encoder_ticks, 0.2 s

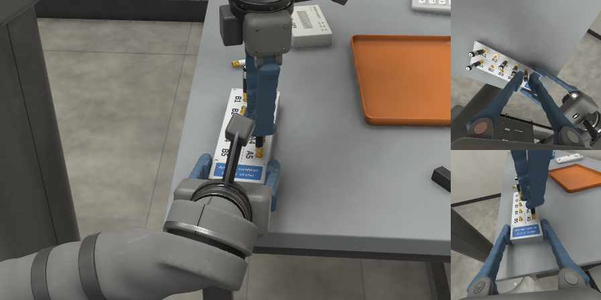R joints 20 23 -24 102 -121 109 -103, 404 -22 24, -28 86 -42, 95 31 0, 69. L joints 104 19 -109 114 -109 86 -78, 414 17 84, 1 0 -100, 58 -81 0, 13. Camera 694 -627 604, -35 69 -63, 90 45 -1
2272,2313,1777,3207,669,3285,874,69,3229,2269,813,3341,813,3025,1158,13

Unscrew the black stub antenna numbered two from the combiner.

2272,2314,1776,3208,668,3286,875,59,3257,2258,783,3336,851,2990,756,13
